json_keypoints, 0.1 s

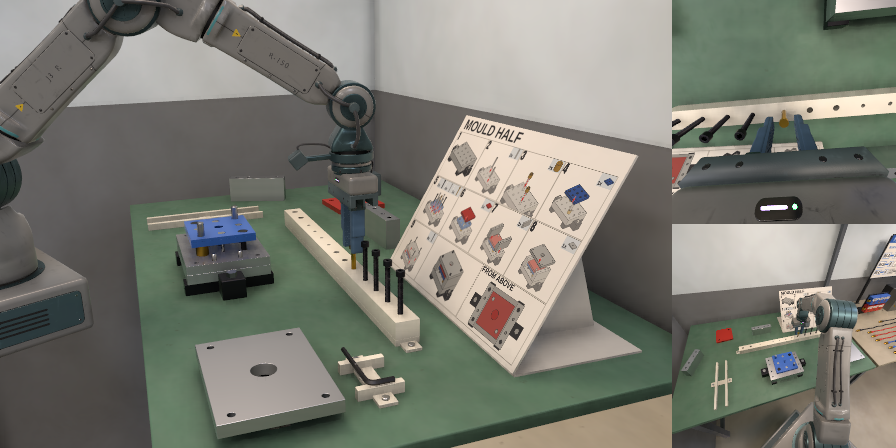R 507 -390 932, 0 0 -100, 42 91 0, 29. Base. Camera -189 -1102 1263, 65 70 -29, 73 -68 -3
{"arm": {"points": [506.8, -389.6, 1052.3, 497.0, -411.6, 932.3, 517.4, -367.5, 932.3]}, "base": [0.0, 0.0, 0.000]}

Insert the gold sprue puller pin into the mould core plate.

{"arm": {"points": [506.7, -389.8, 1052.2, 503.0, -398.9, 932.2, 511.4, -380.7, 932.2]}}
